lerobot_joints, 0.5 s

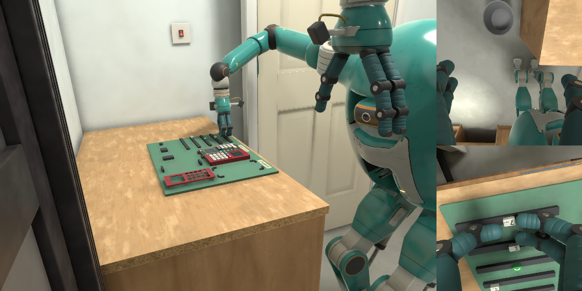R joints 108 109 -99 115 -79 66 120, 408 -431 19, 0 6 -100, 9 99 6, 13, tips 0 -16 130, 12 15 131, -12 14 130. L joints 137 84 -81 117 -61 98 -26, 414 217 243, 0 0 -100, 0 -100 0, 126, tips 0 75 145, 12 -74 147, -12 -74 147. Torso joints 384. Base. Camera 735 570 354, -27 -90 -33, -95 31 -5
{"right_j1.pos": 107.8, "right_j2.pos": 109.1, "right_j3.pos": -98.6, "right_j4.pos": 114.8, "right_j5.pos": -79.1, "right_j6.pos": 66.1, "right_j7.pos": 120.4, "right_grip.pos": 11, "right_thumb_x.pos": 0.0, "right_thumb_y.pos": -15.9, "right_thumb_z.pos": 129.8, "right_index_x.pos": 11.5, "right_index_y.pos": 15.2, "right_index_z.pos": 131.1, "right_middle_x.pos": -11.5, "right_middle_y.pos": 13.8, "right_middle_z.pos": 130.3, "left_j1.pos": 137.1, "left_j2.pos": 83.9, "left_j3.pos": -80.8, "left_j4.pos": 116.7, "left_j5.pos": -60.8, "left_j6.pos": 97.6, "left_j7.pos": -25.6, "left_grip.pos": 100, "left_thumb_x.pos": 0.0, "left_thumb_y.pos": 75.1, "left_thumb_z.pos": 145.4, "left_index_x.pos": 11.5, "left_index_y.pos": -74.1, "left_index_z.pos": 146.5, "left_middle_x.pos": -11.5, "left_middle_y.pos": -74.1, "left_middle_z.pos": 146.5, "t1.pos": 383.6, "forward.pos": 0.0, "left.pos": 0.0, "turn_left.pos": 0.0}

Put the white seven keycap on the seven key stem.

{"right_j1.pos": 107.6, "right_j2.pos": 109.0, "right_j3.pos": -98.6, "right_j4.pos": 114.7, "right_j5.pos": -79.1, "right_j6.pos": 65.9, "right_j7.pos": 120.4, "right_grip.pos": 2, "right_thumb_x.pos": 0.0, "right_thumb_y.pos": -10.9, "right_thumb_z.pos": 128.8, "right_index_x.pos": 11.5, "right_index_y.pos": 9.2, "right_index_z.pos": 130.1, "right_middle_x.pos": -11.5, "right_middle_y.pos": 8.8, "right_middle_z.pos": 130.3, "left_j1.pos": 137.0, "left_j2.pos": 83.9, "left_j3.pos": -80.8, "left_j4.pos": 116.7, "left_j5.pos": -60.8, "left_j6.pos": 97.6, "left_j7.pos": -25.6, "left_grip.pos": 100, "left_thumb_x.pos": 0.0, "left_thumb_y.pos": 75.1, "left_thumb_z.pos": 145.4, "left_index_x.pos": 11.5, "left_index_y.pos": -74.1, "left_index_z.pos": 146.5, "left_middle_x.pos": -11.5, "left_middle_y.pos": -74.1, "left_middle_z.pos": 146.5, "t1.pos": 383.6, "forward.pos": 0.0, "left.pos": 0.0, "turn_left.pos": 0.0}
